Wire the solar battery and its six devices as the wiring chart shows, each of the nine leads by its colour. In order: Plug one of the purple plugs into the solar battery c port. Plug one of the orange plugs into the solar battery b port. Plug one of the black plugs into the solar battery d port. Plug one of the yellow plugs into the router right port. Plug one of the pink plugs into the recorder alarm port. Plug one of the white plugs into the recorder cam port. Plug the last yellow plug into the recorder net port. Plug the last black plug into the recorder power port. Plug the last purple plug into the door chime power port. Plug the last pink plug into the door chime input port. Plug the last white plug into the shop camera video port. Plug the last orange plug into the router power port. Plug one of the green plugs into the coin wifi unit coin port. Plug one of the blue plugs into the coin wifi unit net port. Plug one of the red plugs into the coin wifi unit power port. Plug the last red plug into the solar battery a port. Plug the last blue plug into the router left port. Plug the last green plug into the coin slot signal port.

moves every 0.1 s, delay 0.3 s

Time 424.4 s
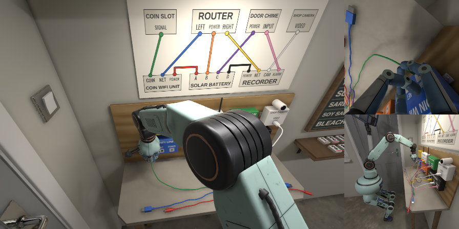C534 R473637362499599511487489599011t500528600i506502644m493501644e518541290 E492534

R499496502508500501500i482499490m518499490
R499498502i480502489m520502489
hold
Rt500500501
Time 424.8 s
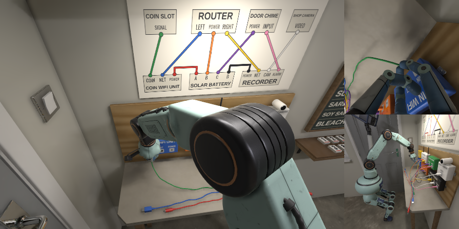C534 R473635363498596527487473595012t500528599i507499644m493499644e520535284 E492534

hold
hold
R500498504
R499498506
R499499508
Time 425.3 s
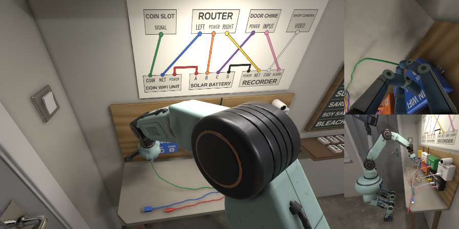C534 R473635363498596529487471595012t500528600i507499644m493499644e520534283 E492534

R499499508
R499499508
R499499509
R499499510
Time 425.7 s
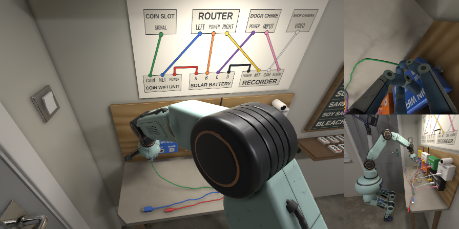C534 R473635364498596529487471595012t500528600i507498643m493498643e520535284 E492534

R499499511
R498499511
R498499509
R499499508
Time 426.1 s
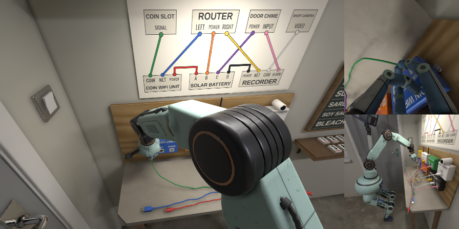C534 R473635366498596528487472595014t500528600i507495642m493495642e519536286 E492534

hold
hold
R500499501
R501499496
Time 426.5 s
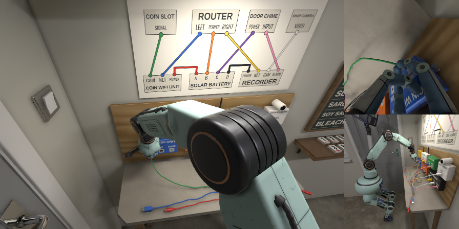C534 R472635368498596528487472595016t500528601i507493642m493493641e519537287 E492534

R501499492
R501499492
R501499495
hold
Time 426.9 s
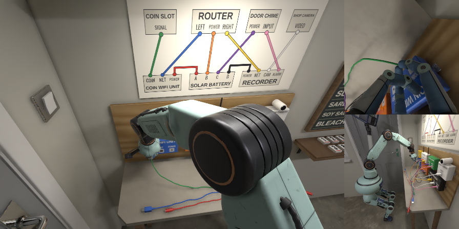C534 R473635366497596529487471595012t500528600i507498643m493498643e520536285 E492534

hold
hold
Rt500500502i507504500m493504500
Rt500500499
R500499499i507504499m493504499
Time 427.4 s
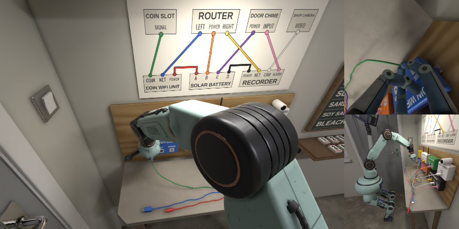C534 R473635364497596529487471595012t500528600i507503645m493503645e520535284 E492534

Ri508505500m492505500
R500500500i505503502m495503502
Rt500500501
Ri500501502
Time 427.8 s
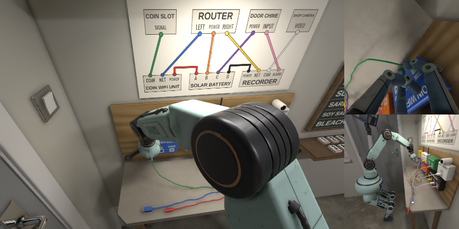C534 R473635364497596529487470595021t500528600i512506644m488506644e520535284 E492534

Rt500500502
Rm501500501
Rt500500502
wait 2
R500492496
R501484492500499500500
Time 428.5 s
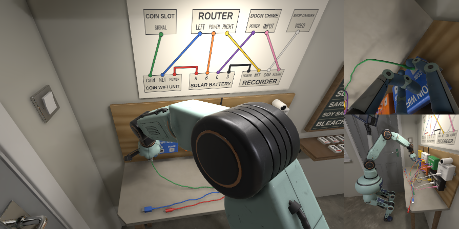C534 R473635364497596530487470595028t500528602i517510646m483509647e520534284 E492534

R502483487500494500500
R502487483498489500500
R501493482497486500500
R501499484497484500500
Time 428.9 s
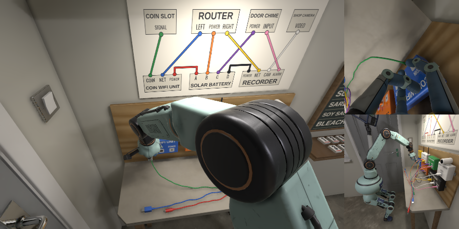C534 R473630362497595530485470594028t500528603i517510646m484509647e521532282 E492534

R501501484497482499500
R502501484497482499500
R502502484497482499500
R501502484497482499500
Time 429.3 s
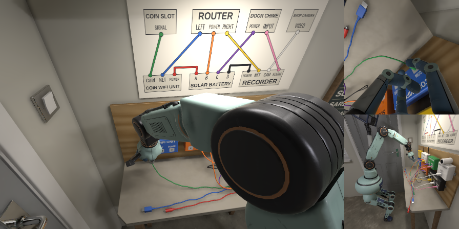C534 R474628354491596525464473590028t500528603i517510646m484509647e525528277 E492534

R501503485498483499500
R501504485498483499500
R501504485497482498500
R501505486497482498500
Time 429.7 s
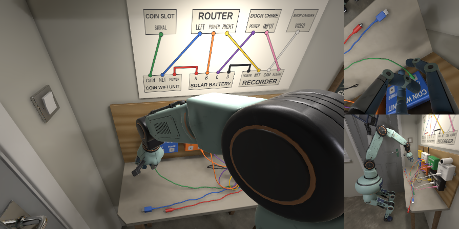C534 R474629346487597518441477577028t500528603i517510646m484509647e527526275 E492534

R500505486498483498500
R500505486499483498500
R500506485499482498500
R500506486498482497500
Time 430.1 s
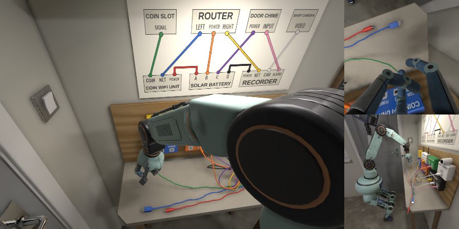C534 R475631340485598511422482559028t500528603i517510646m484509647e528525273 E492534

R500507487498482497500
R500509487499482497500
R500510487499482497500
R499510488499482498500
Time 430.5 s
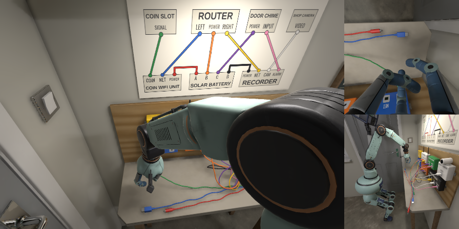C534 R475633334487599506408486537028t500528603i517510646m484509647e528524273 E492534

R499510488500482498500
R500511488500483497500
R500510488500484497500
R499510489500484498500
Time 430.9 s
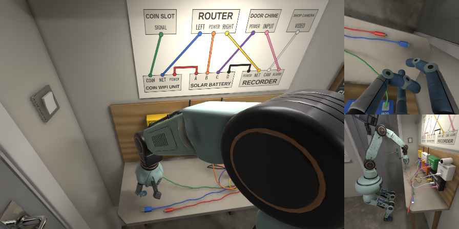C534 R475638328490599501401490510028t500528603i517510646m484509647e526525273 E492534

R500508492500487498500
R500505494500491498500
R499502497
R500501499500499500500
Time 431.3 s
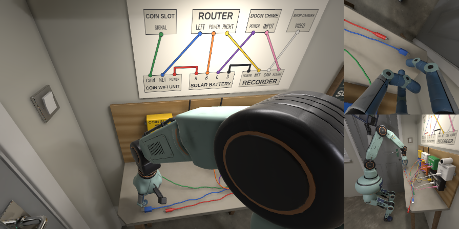C534 R475642323493600500401494485028t500528603i517510646m484509647e525525273 E492534

hold
R500500500
R500501500
R504508501500499500500
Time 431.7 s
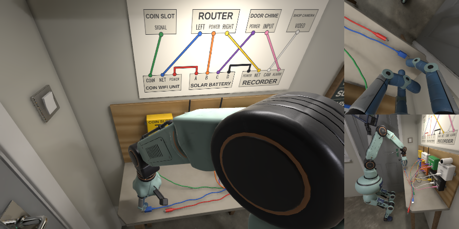C534 R475643322495600499402495480028t500528603i517510646m484509647e524526273 E492534

R508517502500497500500
R511524502500496500500
R512527502500495500500
R509525502
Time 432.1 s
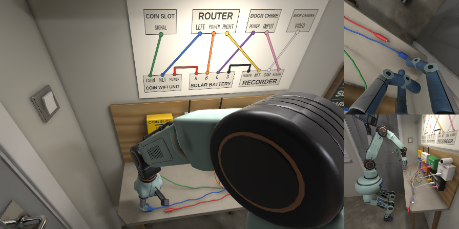C534 R476646322495600499402495479028t500528603i517510646m484509647e524526274 E492534

R505520501500499500500
R502515500
R500511500
R500506500
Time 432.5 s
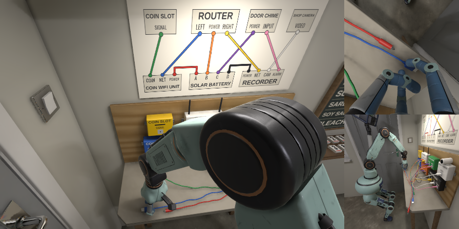C534 R480657323495600499404495473028t500528603i517510646m484509647e522530279 E492534

hold
Rm499501501
Ri500500501m498501501
Rm497501501
R500499499
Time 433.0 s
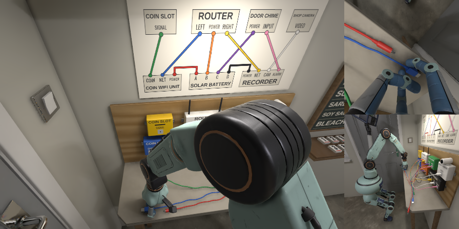C534 R480660323495600499404494473028t500528603i516510646m484509646e521532281 E492534

R501497499i501499501
R500498499
Rm501500500
R500501500i500500499
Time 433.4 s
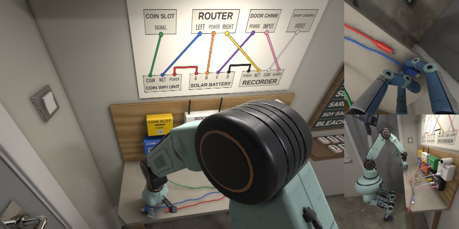C534 R480660323495600499404495473029t500528603i516510647m482510647e521532281 E492534

Rm502499499
hold
hold
hold
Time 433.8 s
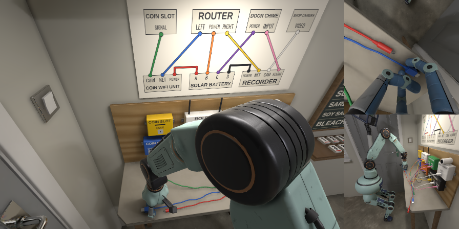C534 R480660323495600499404495473029t500528603i517509647m482510647e521532281 E492534

R499499500
hold
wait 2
Ri491496499m508495499
Ri489494497m510494497
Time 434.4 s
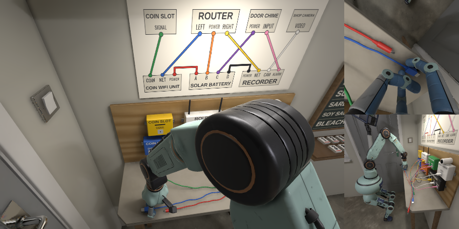C534 R480660323495600499404495473028t500528603i517509647m483509646e521532281 E492534

Ri489494496m511494496
Ri490494496m510494496
Rm508495497
Ri488495495m511495495
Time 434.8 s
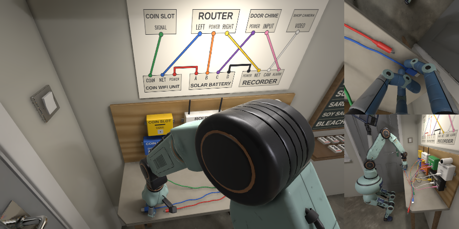C534 R480660323495600499404495473019t500528603i511506646m489506646e521532281 E492534

Rt500500498i486496492m514496493
Rt500500497i483497490m516497491
Ri482499490m518499490
Ri481502489m519501489
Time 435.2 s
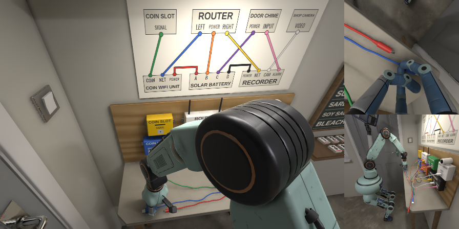C534 R480660323495600499404495473011t500528603i507501645m493501644e521532281 E492534

Ri480502489m520502489
hold
hold
hold
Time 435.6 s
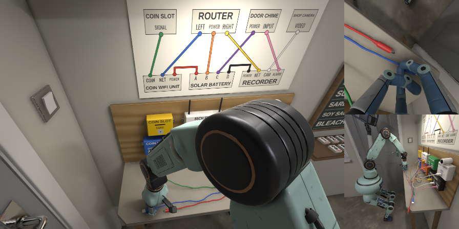C534 R480660323495600499404495473011t500528600i506501645m494501645e521532281 E492534

R500491500
R500481501500501500500
R501476502500505500500
R501474504500510500500
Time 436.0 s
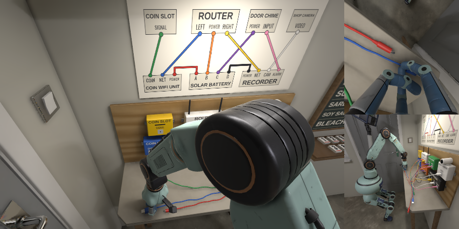C534 R480660323495600499404495473012t500528600i506503645m494504645e521532281 E492534

R501479506500515500500
R501485507500518500500
R502489507500518499500
R502489507500518499500
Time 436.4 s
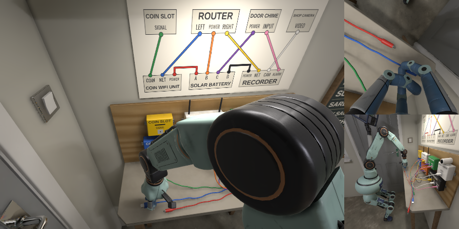C534 R480650324495600499402495481012t500528600i506504645m494504645e524527276 E492534

R501488507500518500500
R501488507500518500500
R502488508500519499500t500500503i491495493m509494493
R502488508500519499500t500500502i489493492m511491491
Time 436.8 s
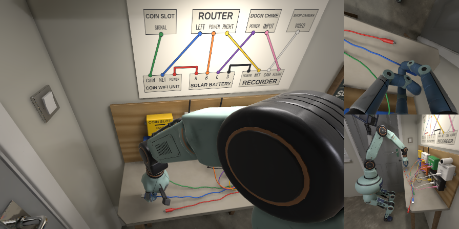C534 R481644327495600501400495508012t500528600i506504645m494504645e526526274 E492534

R501489508500518500500t500500499i487492490m513491490
R502490507500518500500i484496490m515494490
R502491508499518500500i482500489m517498489
R502492509499519499500i481502489m519502489
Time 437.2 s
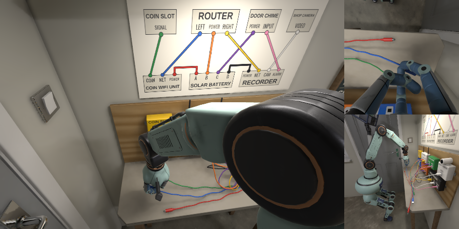C534 R482639330496600502407496536011t500528602i506500644m494500644e527525273 E492534

R502495511500519499500
R502497511500518500500
R502498511500518500500
R502498511500519499500
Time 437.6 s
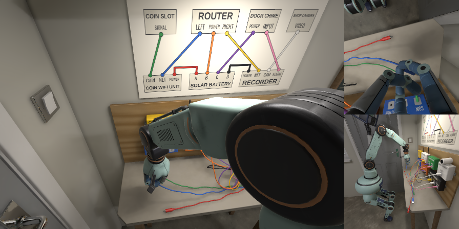C534 R483635334497600502420496560011t500528600i506498643m494499643e528525274 E492534

R502498511500518499500
R502498512500518500500
R503498512500518500500
R503498512500518500500i493500497m507499497
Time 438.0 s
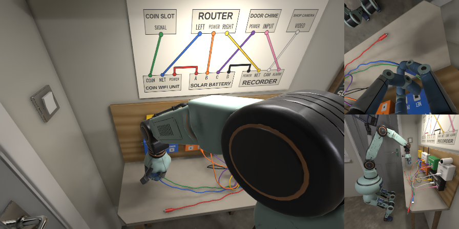C534 R484633338499600503441497580010t500528600i506500644m494501644e527526276 E492534

R502499512500518500500i489500495m511499495
R502499514500518500500i484500492m516499492
R501499522500516500500i481501490m517499491
R499500529500514500500t500500501i480502489m518500489
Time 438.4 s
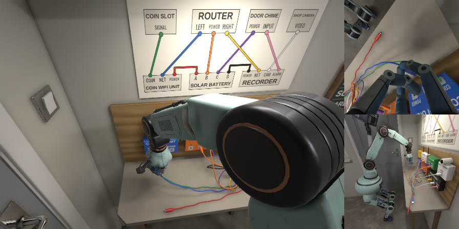C534 R485632344500600503465497594011t500528600i506500644m494501644e527528278 E492534

R498501528500509500500m519500489
R498502522
R499501512
R500500504500500500500
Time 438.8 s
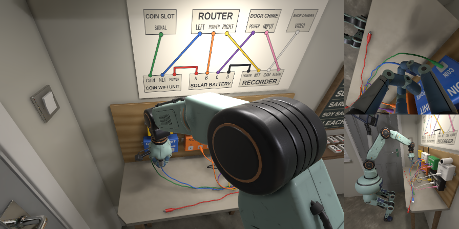C534 R485632353500600502489498599011t500528600i506502644m494503645e525533284 E492534

hold
R500500500
hold
R501503502499500504500
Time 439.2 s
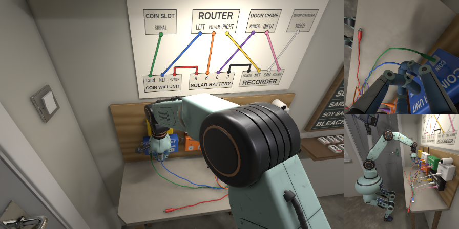C534 R485633359501600502492498600012t500528601i506504645m494504645e524537288 E492534

R502505503498501507500
R504506504498501509500
R504506504498501509500
R502505504498501505500
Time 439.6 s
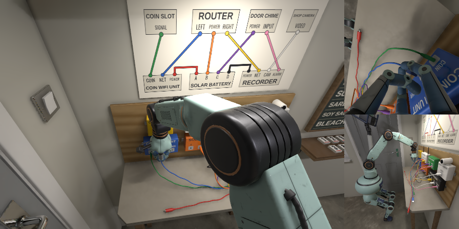C534 R485633360497600501492499600012t500528601i506504645m494504645e524537288 E492534

R501504504
hold
R501501501
hold
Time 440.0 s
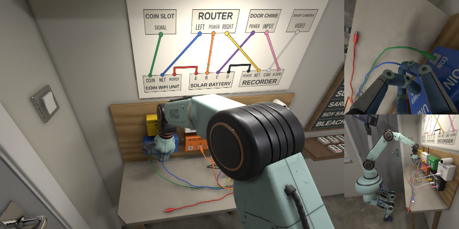C534 R485636361487599498494501600012t500528601i506504645m494504645e527538290 E492534

hold
R499500499501500496500
R499500499501500493500
R499501500501500494500
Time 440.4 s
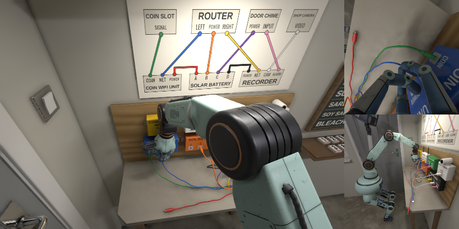C534 R486636362487599498494501600012t500528601i506504645m494504645e527539291 E492534

hold
R500500502
R499499503
hold
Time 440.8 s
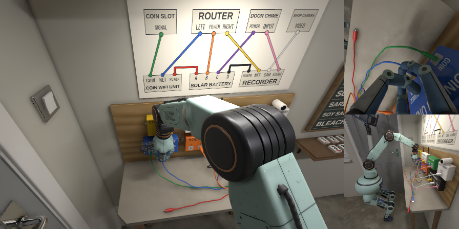C534 R486637362495600499494500600012t500528601i506504645m494504645e525539291 E492534

R500500502
R500500502
hold
hold
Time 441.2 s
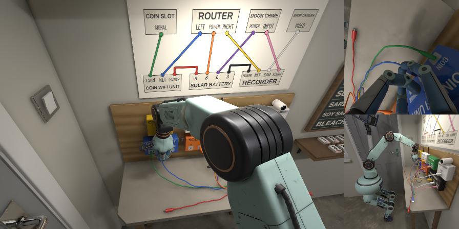C534 R486636362495600499494500600012t500528601i506504645m494504645e525540291 E492534

R500499501502500500500
R500498502506499501500
R500497502510498501500
R500496502513497501500
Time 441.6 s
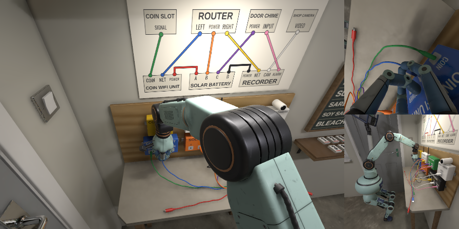C534 R486636363495600499494500600012t500528601i506503645m494504645e525540292 E492534

R499496502515497501500
R499496502517497502500t500500501i492497494m510496494
R500497501514498502500t500500499i488496492m514494491
Ri484496490m516496490
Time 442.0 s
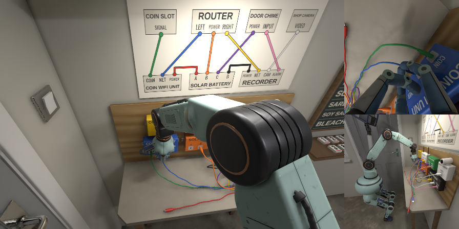C534 R486636363493599514491485598011t500528601i506502644m494503644e526535287 E492534

Ri482499490m518499490
R499500500i481502489m520502489
hold
R500500501
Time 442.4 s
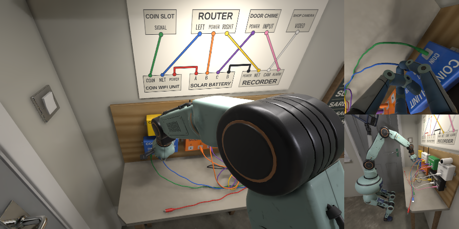C534 R486635364491595529489470595011t500528600i506499643m494499643e528530282 E492534

R500500504
R499500506
R499500507
R499500507
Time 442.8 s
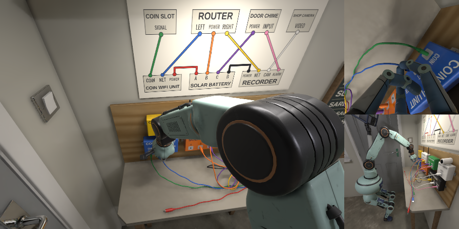C534 R485635364491595529489471595011t500528600i506500643m494500644e528530282 E492534

R499500508
R498499509
R498499510
R499500511
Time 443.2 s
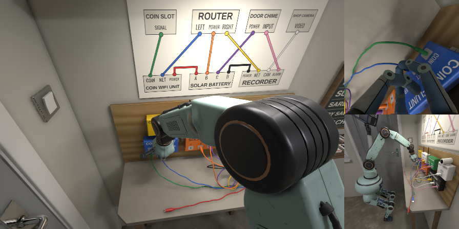C534 R485635365491596528489471595012t500528600i506497642m494497643e528531283 E492534

R499500511
R499500510
R499499511
R499499511
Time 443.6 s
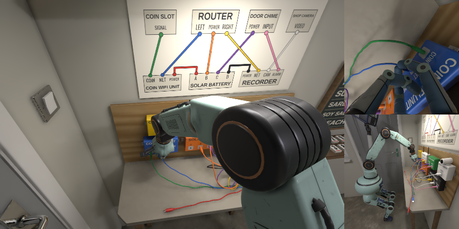C534 R485635367491596528489471595014t500528600i507494641m494494642e527532284 E492534

Rt500500503i492510501m507510501
Rt500500502i492510502
R499499508t500500499i492510502m506511501
Ri491509500m508510499
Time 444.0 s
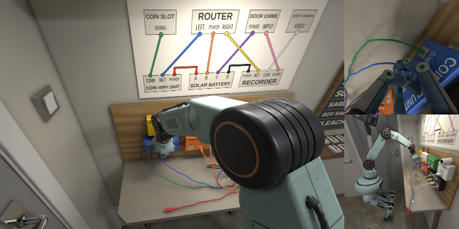C534 R485635369491596527489472595017t500528600i507491640m494491640e527533286 E492534

R500500505i490509498m509509498
R500500500i490509497m511508496
R501500496
R502500493
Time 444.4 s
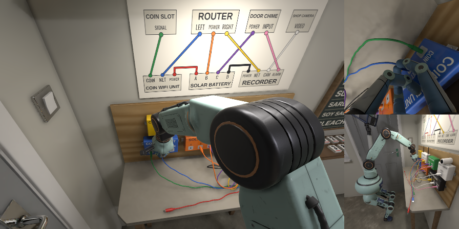C534 R485635369491596528489471595017t500528600i506492642m492493642e527533285 E492534

R502499493
R501499495
hold
Rt500500502i489498494m512497495
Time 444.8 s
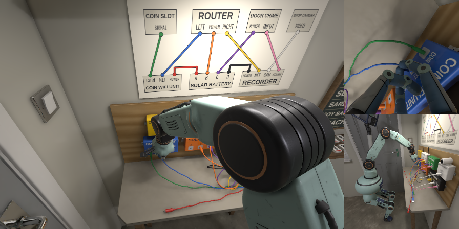C534 R485635366491595529489470595012t500528600i507500644m493500644e528531283 E492534

Rt500499500i484497491m515497493
Ri504505499m496505499
Rt500500499i506506500m494506500
Ri506506500m494506500
Ri508505500m492504500
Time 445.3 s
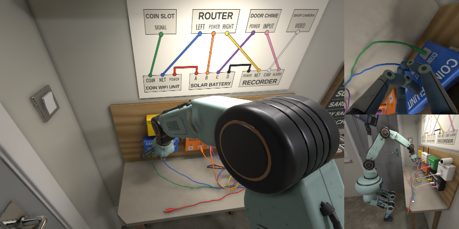C534 R485635365491595529489470595012t500527600i507502645m493502645e528531282 E492534

Rt500500501i509504500m492504500
Ri508503501m495501500
Rt500500502i502501502m499500502
Rt500501502i498500502
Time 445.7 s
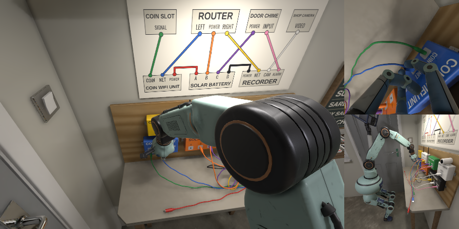C534 R485634365491595529489470595024t500528600i514508644m486508644e528531282 E492534

Rm501500502
hold
hold
R501492496m501500500
